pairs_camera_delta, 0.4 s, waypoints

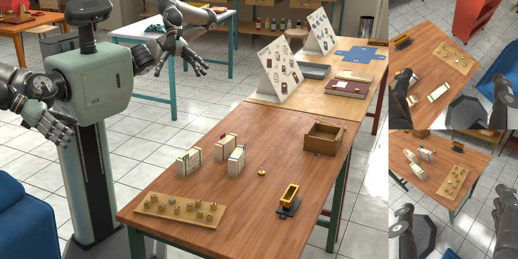R -386 -2 1288, 83 45 32, 14 38 -91, 126, tips 0 -75 145, 23 74 147, 0 74 147, -23 74 147. L -59 -204 1500, 10 93 -37, -98 3 -18, 126, tips 0 76 145, 23 -102 129, 0 -74 147, -23 -102 129. Base. Camera 1714, -3 -89 -46

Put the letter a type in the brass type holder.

R: position x=+0 y=+0 z=+0 rotation rx=-0.1 ry=+0.0 rz=+0.0 | L: position x=-3 y=+68 z=-23 rotation rx=+3.3 ry=-3.1 rz=-0.5 grip=-20 thumb thumb_x=+0 thumb_y=-15 thumb_z=+0 index index_x=+0 index_y=+0 index_z=-1 middle middle_x=+0 middle_y=+14 middle_z=+0 ring ring_x=+0 ring_y=+0 ring_z=-1
